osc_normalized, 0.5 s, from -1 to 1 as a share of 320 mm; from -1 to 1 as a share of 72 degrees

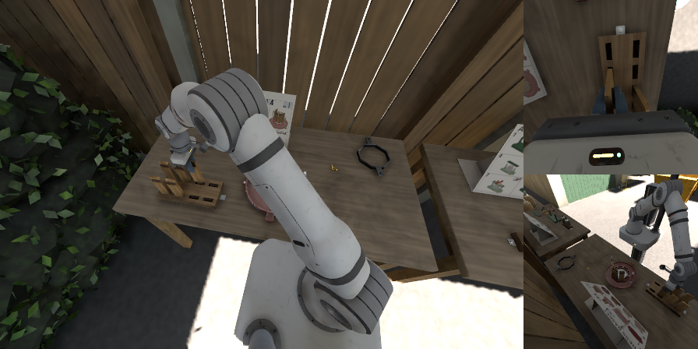R 376 532 150, 0 1 -100, -100 -4 0, 13. Base. Camera -7 166 784, 54 12 -83, 22 -98 0

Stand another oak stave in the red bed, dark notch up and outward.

[-0.035, -0.281, 0.187, 0.005, -0.003, 0.273, 1.00, 0.000, 0.000, 0.000]
